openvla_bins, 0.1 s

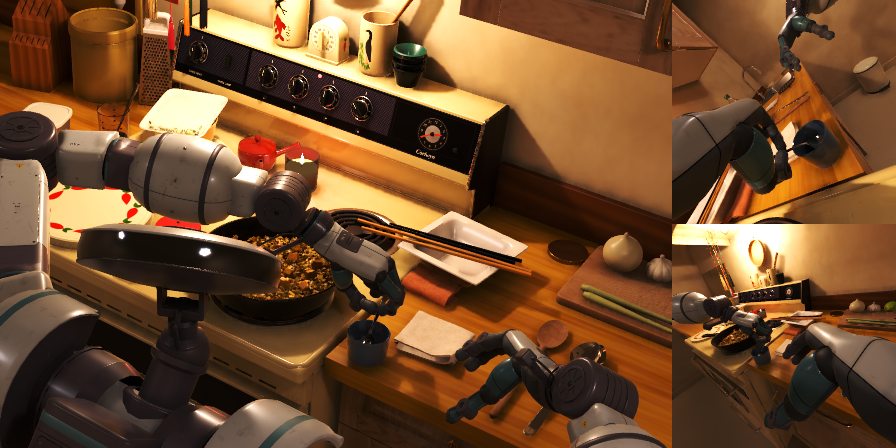R 188 234 1641, -72 43 55, 24 -59 77, 98, tips 21 -1 153, 30 117 155, 6 117 155. L 74 149 1897, 30 79 53, -87 1 48, 0, tips 25 -49 133, 27 -69 136, 9 -54 88. Camera 1173, 7 -85 -53

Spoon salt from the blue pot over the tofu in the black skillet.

128 128 128 128 128 128 210 128 128 128 128 128 128 128 128 128 132 128 126 131 142 135 1 128 128 128 128 128 128 128 128 128
